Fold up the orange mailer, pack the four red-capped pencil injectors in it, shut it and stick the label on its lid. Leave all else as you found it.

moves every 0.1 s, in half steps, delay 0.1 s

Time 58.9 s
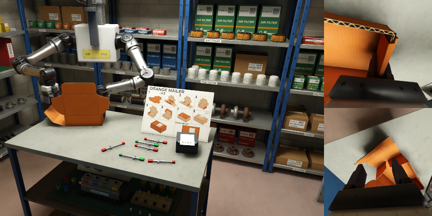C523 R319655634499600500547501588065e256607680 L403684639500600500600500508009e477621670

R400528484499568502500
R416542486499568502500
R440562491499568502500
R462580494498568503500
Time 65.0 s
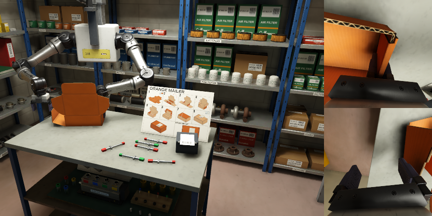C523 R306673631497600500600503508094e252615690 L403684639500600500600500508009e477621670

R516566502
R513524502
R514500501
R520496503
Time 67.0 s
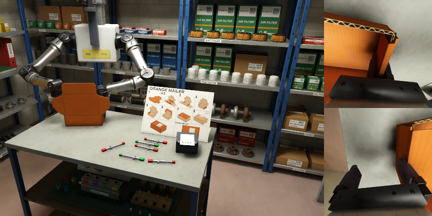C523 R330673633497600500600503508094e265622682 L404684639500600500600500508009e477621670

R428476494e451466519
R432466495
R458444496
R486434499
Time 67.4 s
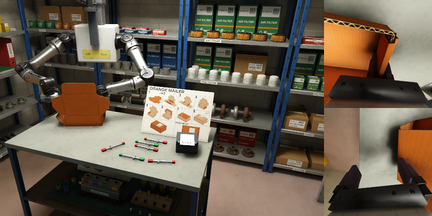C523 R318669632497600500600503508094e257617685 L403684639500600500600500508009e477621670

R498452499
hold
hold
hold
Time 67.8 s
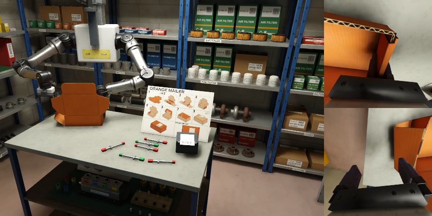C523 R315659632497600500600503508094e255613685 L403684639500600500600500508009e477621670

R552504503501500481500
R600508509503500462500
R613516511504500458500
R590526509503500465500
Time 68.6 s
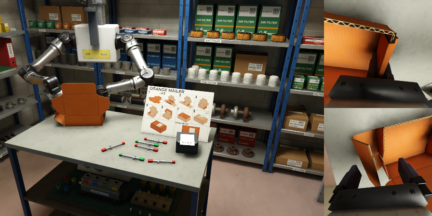C523 R338671634526597503596474508094e264625685 L403684639500600500600500508009e477621670

R518532503500500490500
R535494503502500484500e507504500
R544476505501500486500e511500491
R544474505
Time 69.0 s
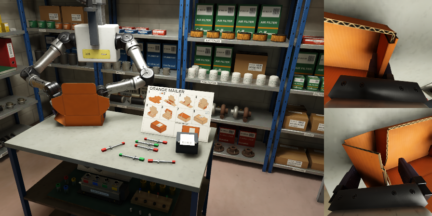C523 R343675634532595503594467508094e266627685 L404684639500600500600500508009e477621670

R544478505
R545480503
R540486502
R536490502
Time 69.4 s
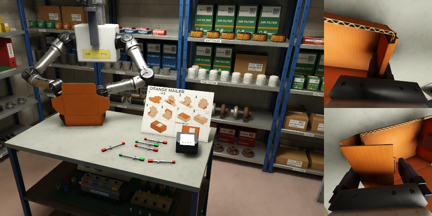C523 R351671635534594503594466508094e270628683 L404684639500600500600500508009e477621670

R523496502
hold
hold
hold
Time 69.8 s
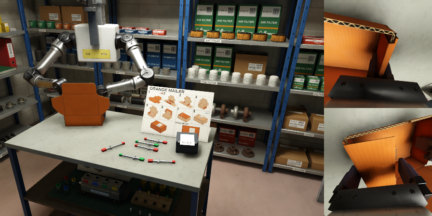C523 R356670635534594503594466507094e273629681 L404684639500600500600500508009e477621670

hold
R497500500500500500464
R496502499
R491504499
R487504498
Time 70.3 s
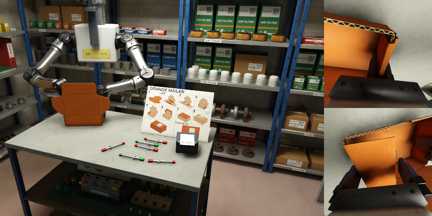C523 R355670635534594503594466508094e273629681 L404684639500600500600500508009e477621670

R484504498
R486506499
R494504501
R502504501501500498500
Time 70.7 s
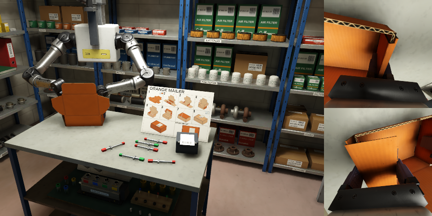C523 R352671635533594503594467508079e271628682 L404684639500600500600500508009e477621670

R504510501500500510500
R506518502499500522500
R506528502497500528500
R502538501499500529500
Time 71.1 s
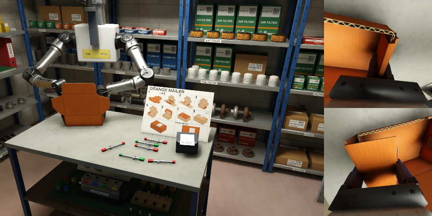C523 R351672635523597502597477508077e273628680 L404684639500600500600500508009e477621670

R497544500499500529500
R490544500498500526500
R483536500500500517500
R473534500
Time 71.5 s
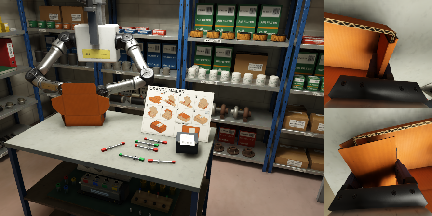C523 R351678634504600500600496508075e279628677 L404684639500600500600500508009e477621670

R470536500
hold
hold
hold
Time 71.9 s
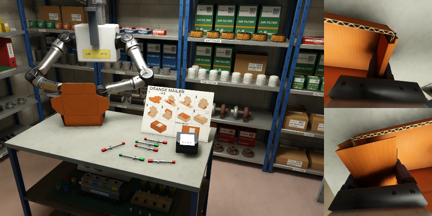C523 R350679634505600500599495509074e278628677 L403684639500600500600500508009e476621670

hold
L506502502500502500532
hold
hold
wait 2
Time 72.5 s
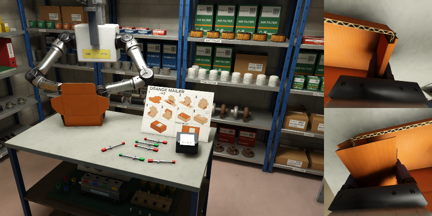C523 R350680634505600500600495509074e278628677 L403684638500600500600500508013e476621670

L498500503
hold
hold
R475530504500502520500 L500500503501500491500
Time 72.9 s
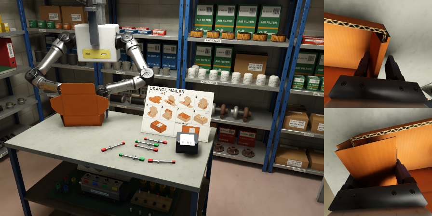C523 R349680634505600500600495509073e278628677 L404684638500600500600500508041e477621670

R462534502498500533500 L506502505502498477500
R450536501497500548500 L508500506503498465500
R447536501497502558500 L512498504503500462500
R456530503497502548464e528494478 L519502504504500468500
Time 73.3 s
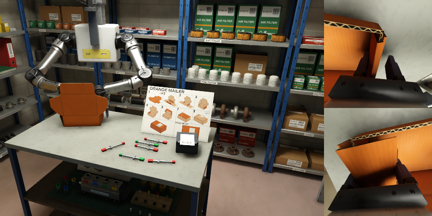C523 R346681633489599498599511509077e282628674 L404684639516599501598484508044e470621666

R466528502499502529500e513496489 L524508505
R469532502500502517500e503502500 L524516505503500490500
R470542503 L524526505
R475542504 L524534505
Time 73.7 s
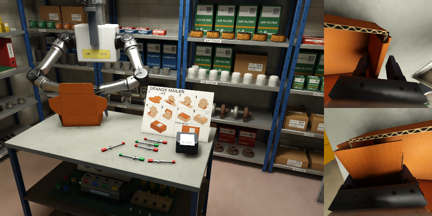C523 R344682633476597497597524509078e284627672 L404684639524597502597476508045e468621665

R476540505 L524534505501500491506
R478534506 L524528508
L524528508
hold
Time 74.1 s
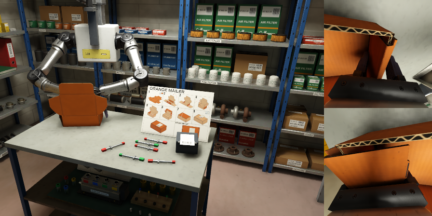C523 R343687633474596497596526509070e284628673 L404686638524597502597476508044e468621665

L521524508
hold
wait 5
R485522504 L521528508
R485530504 L521530508
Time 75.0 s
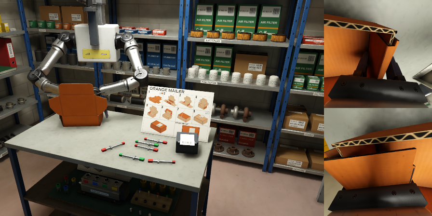C523 R343687633473596497596527509068e285628673 L404686638524597502597476508043e468621665

R484530505 L521532508
R484530505 L521530508501500491500
L521530508
hold
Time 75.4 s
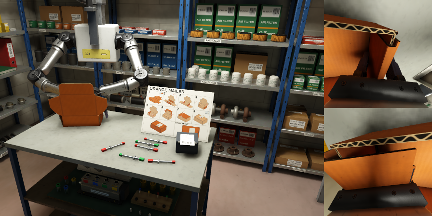C523 R343687633473596497596527509068e285628673 L404686638524597502597476508043e468622665

hold
hold
hold
hold
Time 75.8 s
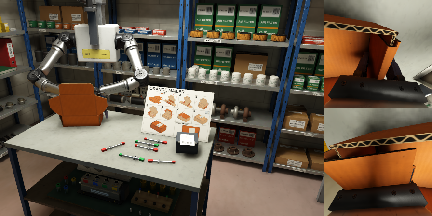C523 R343687633473596497596527509067e285628673 L404686638524597502597476508043e468622665

hold
L521530508
R484532505 L521532508
hold
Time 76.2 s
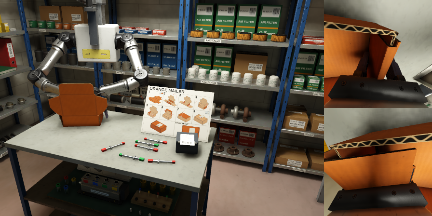C523 R343687633473596497596527509067e285628673 L404686638524597502597476508043e468622665

hold
hold
hold
hold
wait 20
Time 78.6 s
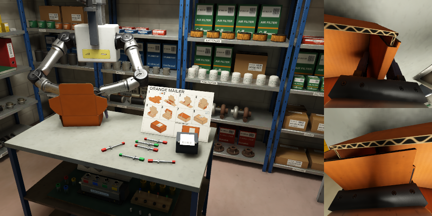C523 R343687633472596497596528509067e285628673 L404686638524597502597476508043e468622665

hold
hold
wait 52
R488510506503502490500 L518514509500500500500
R491490506504502481500 L517498507500500510500e530490507
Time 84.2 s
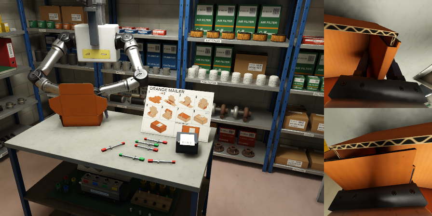C523 R343687633474596497596526509067e285629673 L404686638523597502597477508043e468622665

R496482505504502474500 L510490507499500519500
R501484498503500472500 L500490500498500523500
R508492496503500472500 L491496496497500525500
R514498501502500474500 L484502498497500525500
